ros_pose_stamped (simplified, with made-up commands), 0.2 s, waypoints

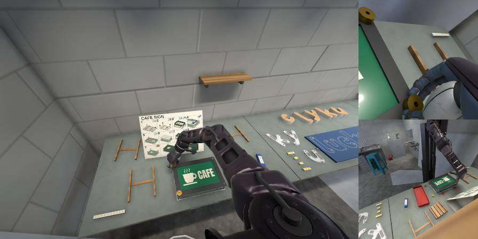R 473 -191 894, 0 0 -100, -20 98 0, 19, tips 14 23 104, 20 54 105, 5 55 105, -8 34 49, -18 33 44. Base. Head -28 42. Camera 125 -42 1607, 66 -34 -67, -47 -89 0
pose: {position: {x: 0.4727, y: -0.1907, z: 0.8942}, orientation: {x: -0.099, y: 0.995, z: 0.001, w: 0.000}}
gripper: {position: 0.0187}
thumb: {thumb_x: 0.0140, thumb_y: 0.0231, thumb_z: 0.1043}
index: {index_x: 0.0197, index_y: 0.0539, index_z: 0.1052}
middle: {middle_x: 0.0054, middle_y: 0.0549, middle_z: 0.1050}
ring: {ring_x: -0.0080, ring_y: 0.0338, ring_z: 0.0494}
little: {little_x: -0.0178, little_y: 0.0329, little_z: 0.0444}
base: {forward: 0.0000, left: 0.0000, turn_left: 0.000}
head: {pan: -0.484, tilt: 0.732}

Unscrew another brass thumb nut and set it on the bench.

pose: {position: {x: 0.4740, y: -0.1891, z: 0.8944}, orientation: {x: -0.215, y: 0.977, z: 0.001, w: 0.000}}
gripper: {position: 0.0051}
thumb: {thumb_x: 0.0140, thumb_y: 0.0221, thumb_z: 0.1043}
index: {index_x: 0.0196, index_y: 0.0539, index_z: 0.1042}
middle: {middle_x: 0.0054, middle_y: 0.0559, middle_z: 0.1050}
ring: {ring_x: -0.0081, ring_y: 0.0338, ring_z: 0.0504}
little: {little_x: -0.0178, little_y: 0.0329, little_z: 0.0454}
